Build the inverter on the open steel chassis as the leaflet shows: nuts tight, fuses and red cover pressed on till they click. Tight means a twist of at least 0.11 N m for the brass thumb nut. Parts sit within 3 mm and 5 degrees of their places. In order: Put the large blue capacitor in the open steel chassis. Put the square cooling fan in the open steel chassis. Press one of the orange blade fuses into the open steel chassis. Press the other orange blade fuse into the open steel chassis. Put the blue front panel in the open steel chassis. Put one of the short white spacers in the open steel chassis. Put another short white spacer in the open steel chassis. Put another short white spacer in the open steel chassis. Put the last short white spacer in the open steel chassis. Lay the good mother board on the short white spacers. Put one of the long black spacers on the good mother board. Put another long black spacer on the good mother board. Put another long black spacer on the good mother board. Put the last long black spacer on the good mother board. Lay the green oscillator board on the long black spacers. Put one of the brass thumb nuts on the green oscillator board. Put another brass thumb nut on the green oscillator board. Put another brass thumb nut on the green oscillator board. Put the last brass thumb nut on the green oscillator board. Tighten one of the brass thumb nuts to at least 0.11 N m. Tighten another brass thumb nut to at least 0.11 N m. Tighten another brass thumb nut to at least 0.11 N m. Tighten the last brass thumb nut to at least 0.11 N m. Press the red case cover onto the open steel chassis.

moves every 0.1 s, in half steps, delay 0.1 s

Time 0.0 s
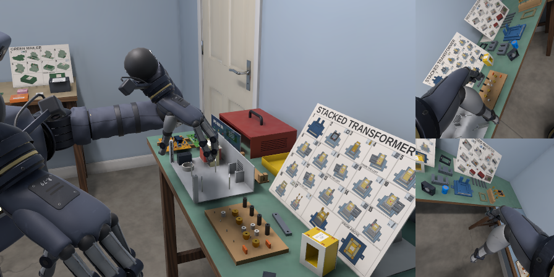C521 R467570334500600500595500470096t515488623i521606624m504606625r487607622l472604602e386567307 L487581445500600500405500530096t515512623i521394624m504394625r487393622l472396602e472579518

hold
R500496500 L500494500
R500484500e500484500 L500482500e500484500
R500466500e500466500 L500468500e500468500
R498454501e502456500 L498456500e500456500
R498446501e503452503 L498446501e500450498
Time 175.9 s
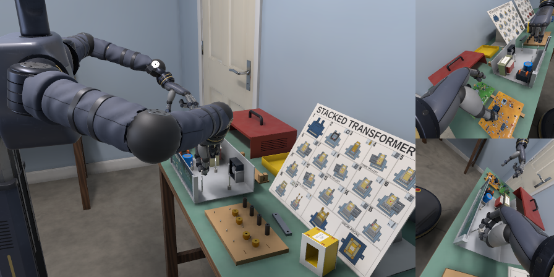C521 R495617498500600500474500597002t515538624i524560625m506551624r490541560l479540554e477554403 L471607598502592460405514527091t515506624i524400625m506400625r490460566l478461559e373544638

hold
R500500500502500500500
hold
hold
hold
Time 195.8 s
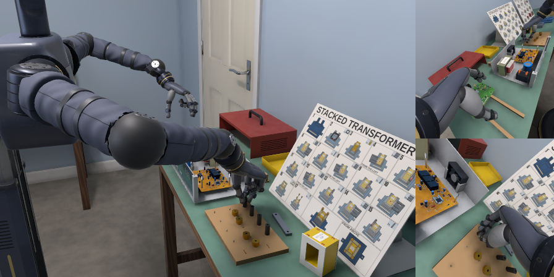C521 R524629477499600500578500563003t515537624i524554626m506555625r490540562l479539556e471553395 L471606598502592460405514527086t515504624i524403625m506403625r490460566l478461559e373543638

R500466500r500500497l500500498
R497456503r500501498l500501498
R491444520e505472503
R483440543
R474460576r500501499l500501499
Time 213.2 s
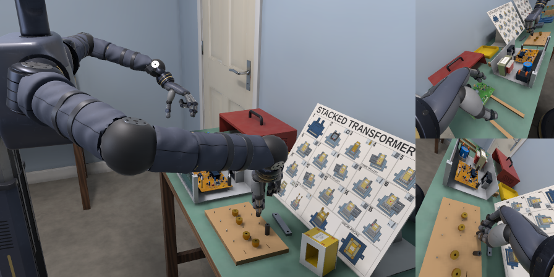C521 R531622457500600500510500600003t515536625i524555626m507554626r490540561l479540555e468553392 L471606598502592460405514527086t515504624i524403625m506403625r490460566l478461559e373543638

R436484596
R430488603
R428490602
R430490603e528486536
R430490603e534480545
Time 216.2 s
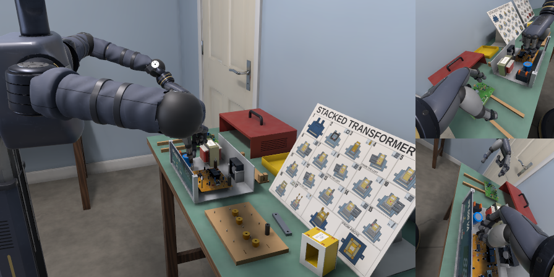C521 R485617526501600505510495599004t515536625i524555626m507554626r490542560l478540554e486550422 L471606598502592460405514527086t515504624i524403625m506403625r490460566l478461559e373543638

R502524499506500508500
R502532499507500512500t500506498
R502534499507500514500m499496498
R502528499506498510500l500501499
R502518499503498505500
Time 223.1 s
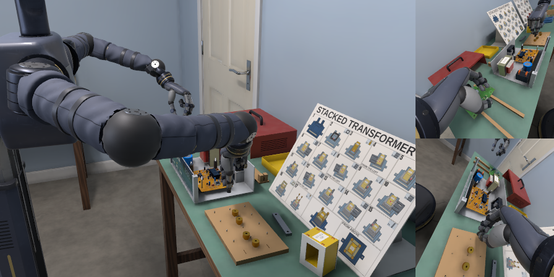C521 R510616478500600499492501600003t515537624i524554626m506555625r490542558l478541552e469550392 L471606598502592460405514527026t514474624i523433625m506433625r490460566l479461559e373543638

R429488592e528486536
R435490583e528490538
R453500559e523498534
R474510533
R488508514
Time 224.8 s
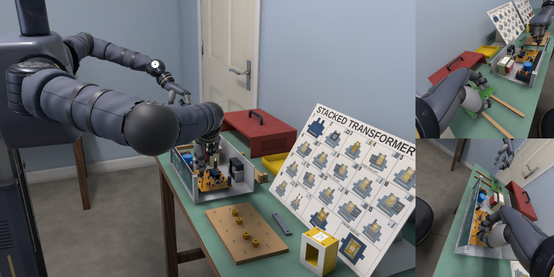C521 R493616500498600504492496600003t514537624i524554626m506555625r490542557l478541552e476550401 L471606598502592460405514527026t514474624i523433625m506433625r490460566l479461559e373543638

R502508499
R500510500
hold
hold
hold
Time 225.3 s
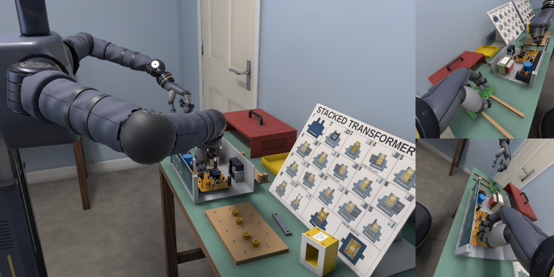C521 R494618500496600509492491599003t514537624i524554626m506555625r490542557l478541552e474553399 L471606598502592460405514527026t514474624i523433625m506433625r490460566l479461559e373543638

R500512500
R500524500
R500532500
R500534500
R500528500
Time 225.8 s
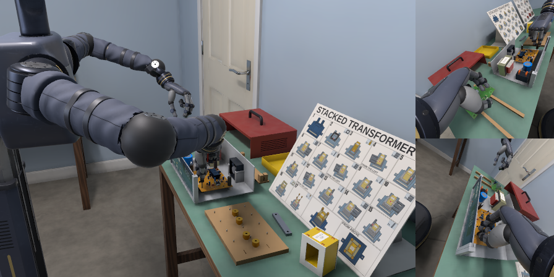C521 R494622500496600509492491599003t514537624i524554626m506555625r490542557l478541552e474555400 L471606598502592460405514527026t514474624i523433625m506433625r490460566l479461559e373543638

R498518500
R498508500
hold
hold
Rt501505499i500497499
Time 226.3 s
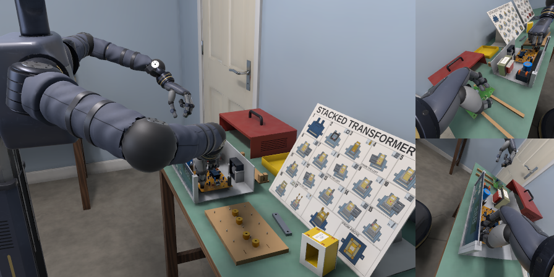C521 R494626500496600509492491599003t514537624i524554626m506555625r490542557l478541552e474557401 L471606598502592460405514527026t514474624i523433625m506433625r490460566l479461559e373543638

R500500500500496500500t500502500i500499500m500499500
Rt500499500i500501500m500501500
Rt500498500i499502500m500502500
Rt500497500i500504500m500504500
Rt500496500i500505500m500505500
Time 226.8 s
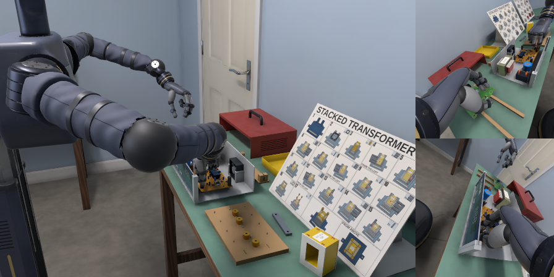C521 R494626500496600509490491599007t514535624i524556626m506557625r490542557l478541552e474557401 L471606598502592460405514527026t514474624i523433625m506433625r490460566l479461559e373543638

Ri500506500r500499501l500499501
Rt501499500r500500502l500498504
R500496500r500498506l500499503 L500500500500498500500
R500480500l500500503e502484499 L506502501503494503500
R500456498r500500504l500500503e501472494 L513506505508488502500
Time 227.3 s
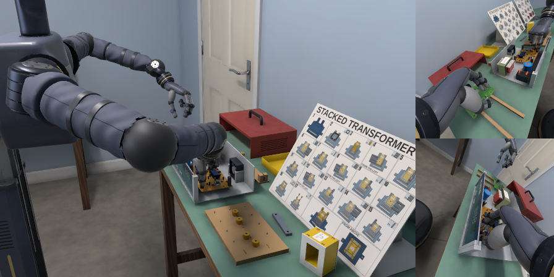C521 R494626500496600509490491599015t515532624i524562626m506562626r490541561l478540556e474557401 L471607598503592461404514526026t514474624i523433625m506433625r490460566l479461559e373543638

R503426495500502502500i500499500r500500502l500500502 L525510508514478501500
R508408485501506502500r500500502l501500502 L533512508518470504500
R522430460504512507500 L537514507521466505500
R537464433507520512500r500500502 L541514510522464503500
R548486413508526516500l500499501e451498445 L545516511524462504500e549506500
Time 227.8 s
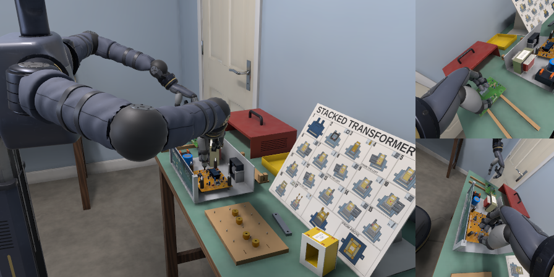C521 R497607494493599511498488599015t515532624i524561626m506562626r490540565l479540559e472549395 L479610601507597476400508503026t514474624i523433625m506433625r490460566l479461559e379542638

R555496398510530519500e451498449 L549520512526458504500
R561500393512534519500e446504450 L551528512526458502500
R561502391512534519500e452506460 L545538511522464501500
R559502391510534519500e464498471 L529548507516474502500
R554502396510532517500 L513548505508486500500
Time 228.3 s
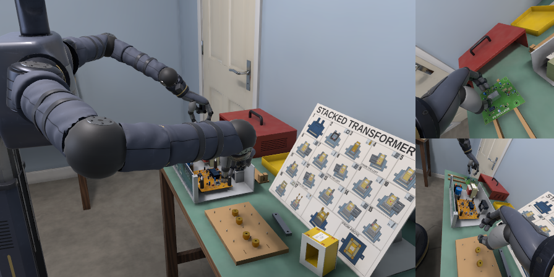C521 R512606466481595526530480593015t515532624i524561626m506562626r490540566l478539560e458550382 L492618604508600500405508470026t514474624i523433625m506433625r490460566l479461559e397544636

R545500414509528514500 L503536503
R531500440505520512500 L498516501
R519500465502510507500
R510500486500504502500
hold
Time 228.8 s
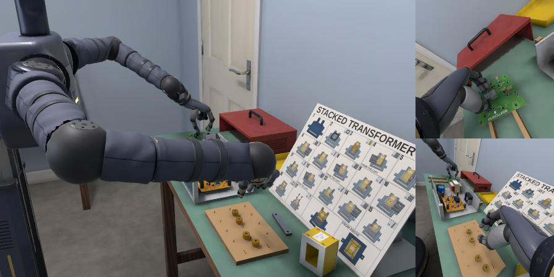C521 R521606448477591536550479584015t515532624i524561626m506562626r490540566l478539560e453550378 L493624605508600502406509467026t514474624i523433625m506433625r490460566l479461559e401548635

hold
hold
hold
L500514500
L500526502
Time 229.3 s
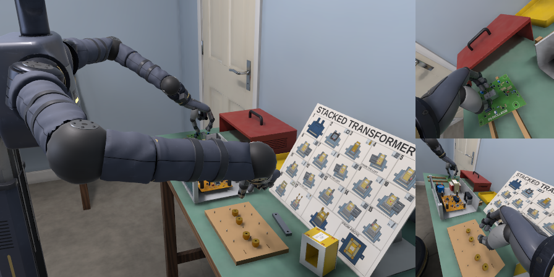C521 R521606448478591535550480584015t515532624i524561626m506562626r490540566l478539560e453550378 L493625605508600502406509467026t514474624i523433625m506433625r490460566l479461559e401548635

L500530502
L500524500
L498514500
hold
L500500500502500500500
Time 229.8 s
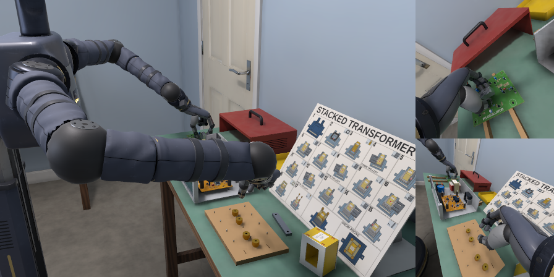C521 R521606448478591535550480584015t515532624i524561626m506562626r490540566l478539560e453550378 L492631605508600502406508467026t514474624i523433625m506433625r490460566l479461559e403550634

hold
hold
Lt501496500i500502500m500504500
Li500503500m500505500
Lt500496500i500503500m500505500
Lt500496500i500503500m500505500
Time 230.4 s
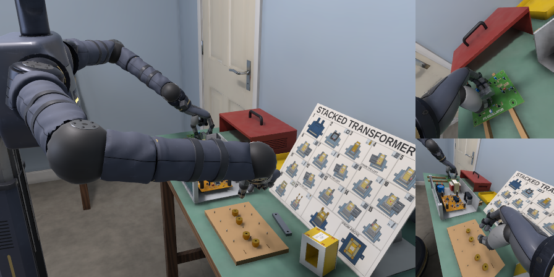C521 R521606448478591535550480584015t515532624i524561626m506562626r490540566l478539560e453550378 L492631605508600503406509467021t515471624i523434625m506436625r490460566l479461559e403550634

Li500503500m500505500
Lt500497500i500503500m500505500
Lt500501500i500504500m500500499
Lm500499499
Li500504500
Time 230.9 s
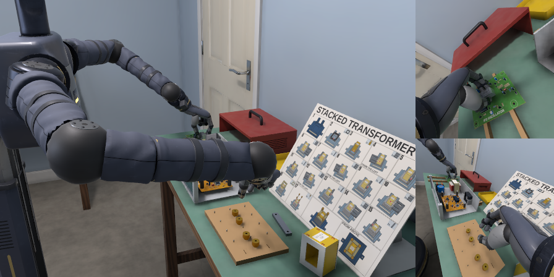C521 R521606448478591535550480584015t515532624i524561626m506562626r490540566l478539560e453550378 L492631605508600503406509467014t515469624i523439625m506440626r490460566l479461559e403550634

Lt500496499i500501500m500502499
Lt501487497i499504499m500506498r500500498l500500498
Lt502479493i498508497m499510496r500500497l501500497
Lt502478492i498510496m499510496r500500497
Li499511495m499511495r500500497l501499497
Li499511496r500500497
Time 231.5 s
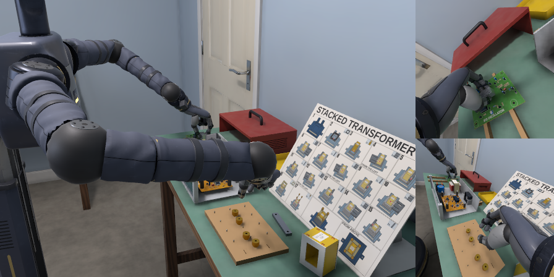C521 R521606448478591535550480584015t515532624i524561626m506562626r490540566l478539560e453550378 L492631605508600503406509467011t515467624i523441625m506441625r490460563l479461557e403550634

Lr500500497l500500498
Lr500500497l500500498
Rt500496500i500504500m500504500 L500496500
Rt500489500i500511500m500511500 L500478500r500499497l500499498
Rt500490500 L500454500
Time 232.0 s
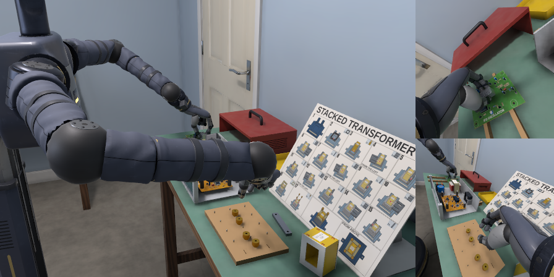C521 R521606448478591535550480584016t515531624i524562626m506562625r490540566l478539560e453550378 L492631605508600503406508467011t515467624i524441625m506441625r490460559l479460553e403550634

L499422498
L499402487r500499499l500499499e486460507
L503414451e515466497
L509444412e548482487
R500502498 L513474386r499499499e576492475
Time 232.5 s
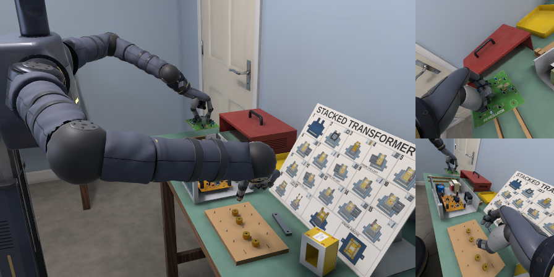C521 R521606448478591535550480584036t515521624i524572626m506572626r490540566l478539560e453550378 L493611601508600503406509467011t515467624i524441625m506441625r490458557l478459551e401543635

L513494376e590500466
L512498373e597504455
L510500373e602504444
L510500375e601504432
L511498375
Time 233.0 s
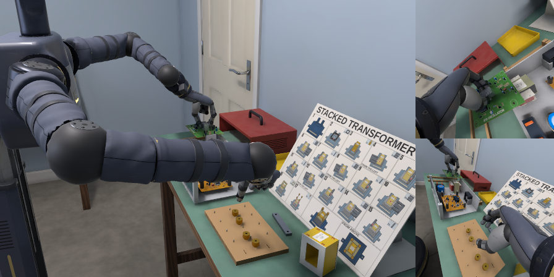C521 R521606448478591535550480584036t515521624i524572626m506572626r490540566l478539560e453550378 L496608567508600503406509467011t515467624i524441625m506441625r490458556l478458551e425543624

L511498375
L511500375e585510403
L511500375e576510399
L511502379e564514398
L509516395e550516403
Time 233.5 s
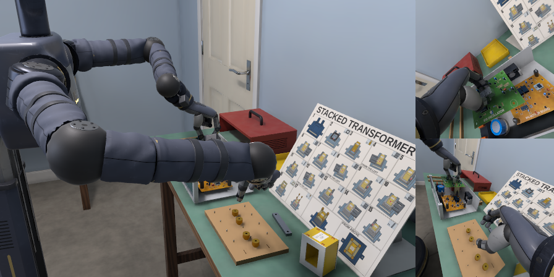C521 R521606448478591535550480584036t515521624i524572626m506572626r490540566l478539560e453550378 L499608533508600503406508467011t515467624i524441625m506441625r489458556l478458551e449546599

L507530419
L503540455
L499540487498500500500
L500524502
hold
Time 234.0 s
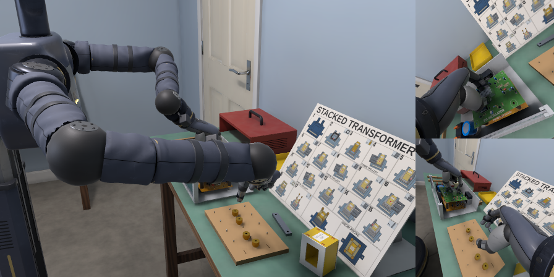C521 R521606448478591535550480584036t515521624i524572626m506572626r490540566l478539560e453550378 L500616515508600503406508467011t515467624i524441625m506441625r490458556l478458551e457552582

L500500502
hold
hold
hold
hold
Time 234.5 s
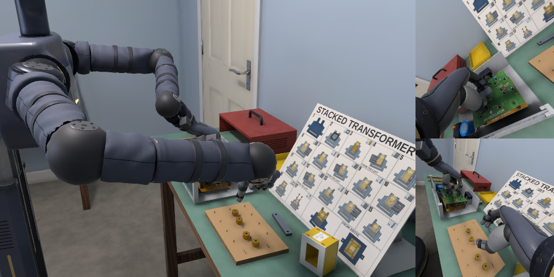C521 R521606448478591535550480584036t515521624i524572626m506572626r490540566l478539560e453550378 L500617515508600503406508467011t515467624i524441625m506441625r489458556l478458551e457553583

hold
L502504500500502502500
L503508503499504504500
L503510503
L500510502
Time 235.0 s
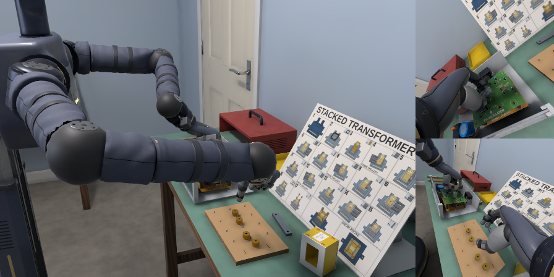C521 R521606448478591535550480584036t515521624i524572626m506572626r490540566l478539560e453550378 L500618515506600502405507468011t515467624i524441625m506441625r489458556l478458551e457553583

L498510500
L498508500
L500504500
hold
hold
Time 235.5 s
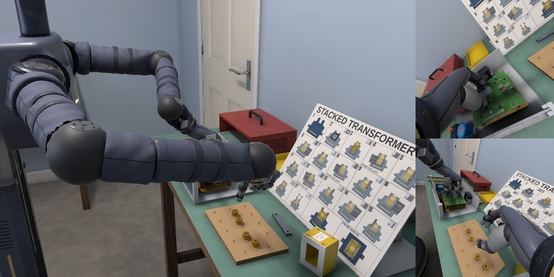C521 R521606448478591535550480584036t515521624i524572626m506572626r490540566l478539560e453550378 L500620515506600502405506469011t515467624i524441625m506441625r490458556l478458551e456555583

hold
L500504500t501480493r500499500
L500508500
L500506500
hold
hold
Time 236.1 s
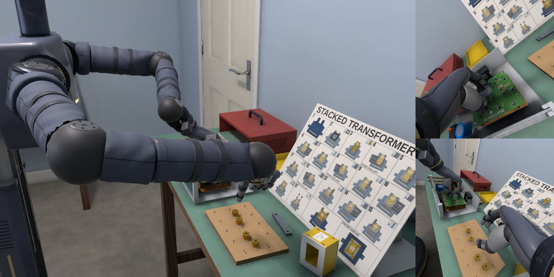C521 R521606448478591535550480584036t515521624i524572626m506572626r490540566l478539560e453550378 L501622515506600502405507469011t515467624i524441625m506441625r490457556l478458551e456555583

Lt501484495i498508497m500508497
L498498500t500495499i499503499m500503499
Lt500501500i500499500m500499500
Lt500502500i501498500m500498500
Lt500503500i501497500m500497500
Lt500503500i500497500m500497500
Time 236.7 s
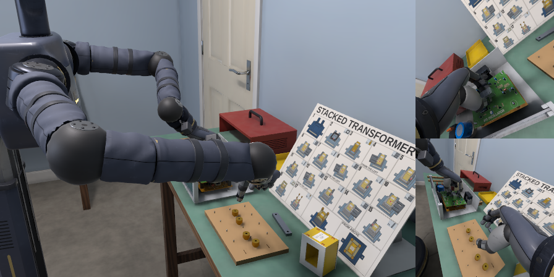C521 R521606448478591535550480584036t515521624i524572626m506572626r490540566l478539560e453550378 L500621515506600502405507469015t515469624i524440625m506440625r490457556l478458551e456555583

hold
Lt500501500i500498500m500497500r500502503l500501501
R500500502 L500496502i500498500r500501503l501502505
R498504510497500497500 L499478504500502500500r500502506l500501504e501480506
R493510519489502493500 L495460513498504500500r500501505l500501503
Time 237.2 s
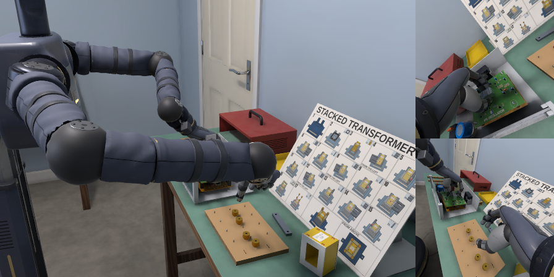C521 R521606448478591535550480584036t515521624i524572626m506572626r490540566l478539560e453550378 L500621515506600502405507469021t514472624i524436625m506436625r490458559l478460553e456555583

R490518535480502489500 L482460551492510498500r500500504l500500502
R486522548473502483500 L468470591488518497500r500500502e438478623
R481528561468504480500 L460480614486524497500r500500502l501500502e411474641
R480534567466504478500 L457486619484524498500e386478641
R485550556472504481500 L457490619484524498500r500500502l500500502e363484632
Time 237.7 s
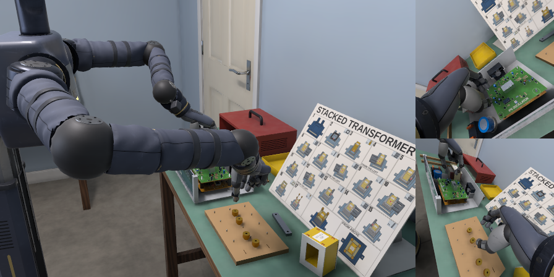C521 R519613458489598516550491586036t515521624i524572626m506573626r490540566l478539560e455548379 L495612532508599494402507481022t514472624i524435625m506435625r490459564l478460557e444548606

R491562537479502487500e534504529 L457488619484526496500l500500502e345484615
R494560517489500493500e524508520 L456490621484526498500e330482593
R497542505497500495500 L456490621484526498500e338480568
R498522500e501508502 L460492606486522499500e365480540
Re500502500 L469492587488518497500e398478521
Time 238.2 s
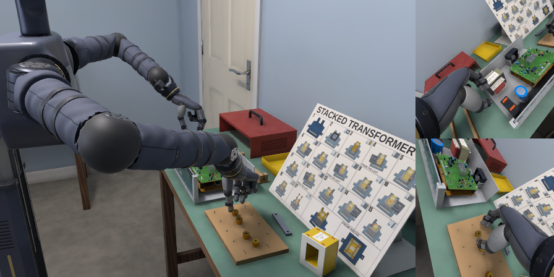C521 R517627466500600500551500586036t515521624i524572626m506573626r490540566l478539560e462550385 L483610565506597477400508504022t514472624i524435625m506435625r490459566l478461560e403543635

Re500500500 L475494578488518497500e420482509
L476494574490516500500
L476494572490516500500
R500500500 L475494570490516498500
L477494562492514498500
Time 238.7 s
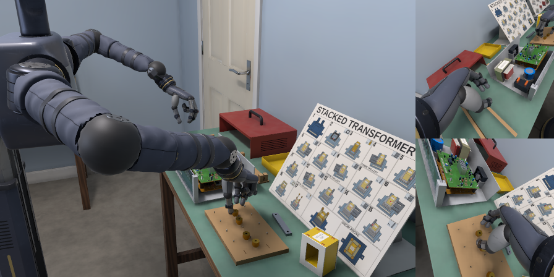C521 R517627466500600500551500586036t515521624i524572626m506573626r490540566l478539560e462550385 L475607587504594466402511518022t514472624i524435625m506435625r490459566l478461560e380541638

L480494549494512499500
L489496530494510499500
L495498513
L500500502
hold
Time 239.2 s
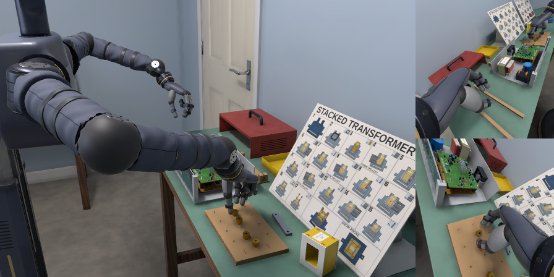C521 R517628466500600500551500586036t515521624i524572626m506573626r490540566l478539560e462550385 L471606598502592460405514527022t514472624i524435625m506435625r490459566l478461560e373543638

hold
hold
R500508500t500506500i500493500m500494500
R500518502
R500520502t500505500i500493500m500494500
R502518500t500504500i500493500m500494500
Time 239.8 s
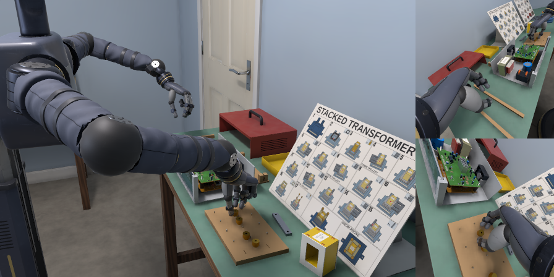C521 R516630466500600500551500586025t515526624i524566626m506567626r490540566l478539560e462551386 L471606598502592460405514527022t514472624i524435625m506435625r490459566l478461560e373543638

Rt500504500i500493500m500494500
Rt500504500i500493499m500494500
Rt500504500i500493499m500494500
R500500500t500505500i500493500m500494500
Rt500500499i500499500m500494500
